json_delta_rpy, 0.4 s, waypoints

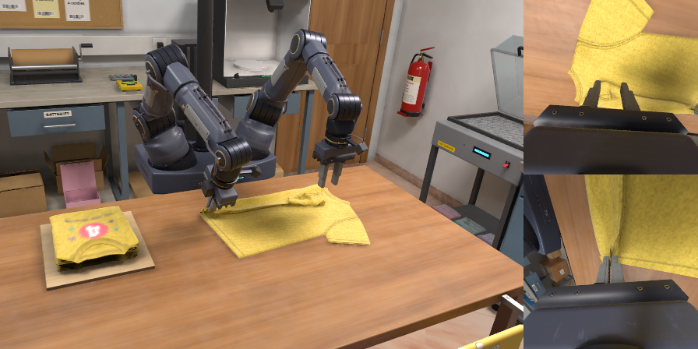R 464 -151 43, -48 -4 -88, 87 8 -48, 3. L 552 161 111, -9 -1 -100, 8 -100 0, 36. Base. Camera 1524 -568 672, -80 43 -42, 44 90 7

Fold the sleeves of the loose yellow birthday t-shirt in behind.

{"right": {"position": {"x": 7.9, "y": -1.6, "z": -9.4}, "rotation": {"roll": -0.8, "pitch": 8.7, "yaw": -0.1}, "grip": 0.05}, "left": {"position": {"x": -0.2, "y": 0.0, "z": 0.1}}}
